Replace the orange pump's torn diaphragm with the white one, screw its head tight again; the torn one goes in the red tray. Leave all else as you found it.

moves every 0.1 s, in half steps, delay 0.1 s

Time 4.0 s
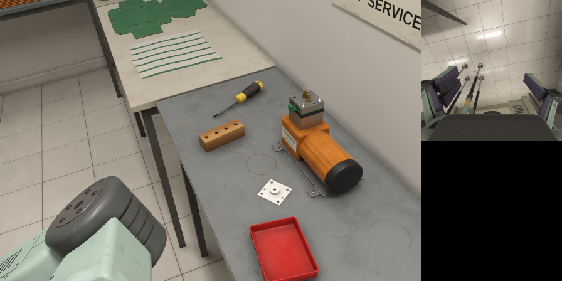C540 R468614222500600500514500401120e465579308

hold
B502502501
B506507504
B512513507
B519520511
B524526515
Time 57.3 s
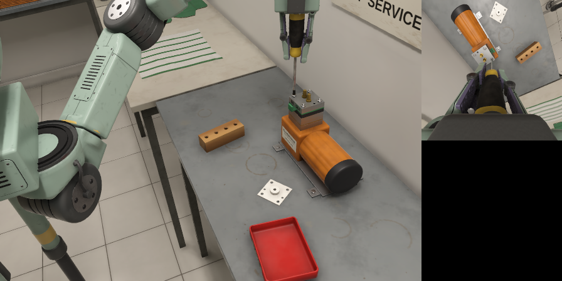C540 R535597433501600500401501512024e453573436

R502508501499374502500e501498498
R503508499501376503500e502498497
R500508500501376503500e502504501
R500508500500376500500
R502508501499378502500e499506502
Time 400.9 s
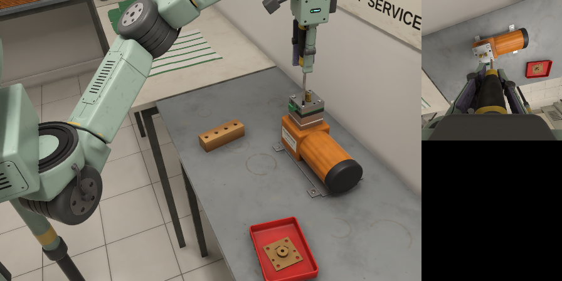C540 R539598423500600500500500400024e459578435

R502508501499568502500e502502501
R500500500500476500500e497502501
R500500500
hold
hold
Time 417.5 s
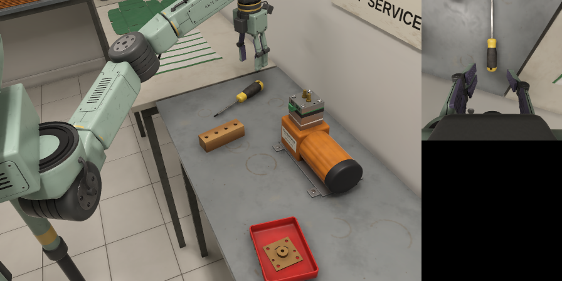C540 R516633498500600500434500575062e445600450

R500464500
R502484501
hold
R500500500
hold
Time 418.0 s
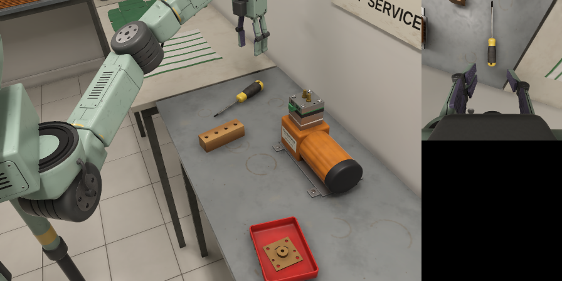C540 R516624498500600500434500575062e448594447

hold
hold
hold
hold
hold
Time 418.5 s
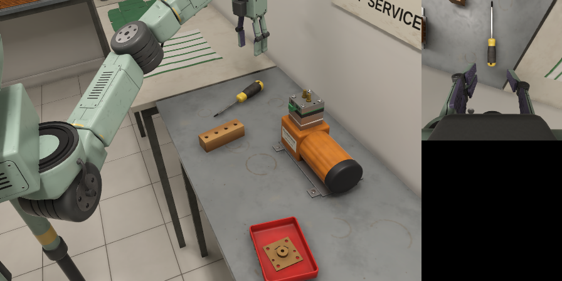C540 R516624498500600500433500575062e448594447

hold
hold
hold
hold
hold
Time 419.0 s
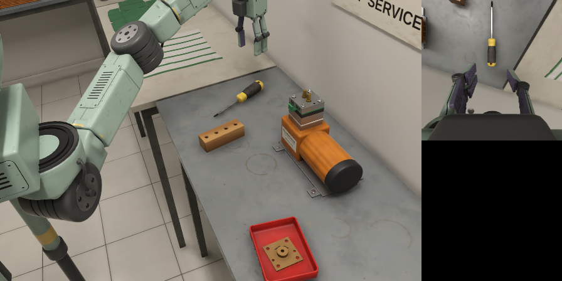C540 R516624498500600500433500575062e448594447

done
